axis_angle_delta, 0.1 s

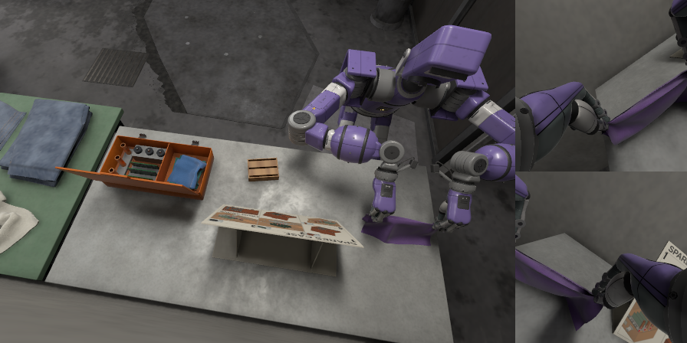R 589 -79 100, 24 1 -97, 97 2 24, 0, tips 15 38 124, 24 47 125, 6 49 125, -10 43 56. L 584 121 92, 24 0 -97, -97 -2 -24, 0, tips 15 -40 125, 24 -50 125, 6 -47 125, -10 -43 56. Base. Camera 933 -424 955, -46 -7 -89, -17 98 1

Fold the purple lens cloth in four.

right position: -0.1 -0.1 0.1; rotation: -0.80 0.53 -0.30 0.2; thumb: 0.5 3.4 -1.8; index: -0.7 -1.6 -0.8; middle: -0.2 -1.6 -1.0; ring: 0.0 0.0 0.0
left position: 0.0 0.2 0.0; rotation: 0.79 0.59 0.17 0.2; thumb: 0.4 -3.6 -1.9; index: -0.6 1.6 -0.8; middle: -0.3 1.6 -1.0; ring: 0.0 0.1 0.1
base: 0.0 0.0 0.0
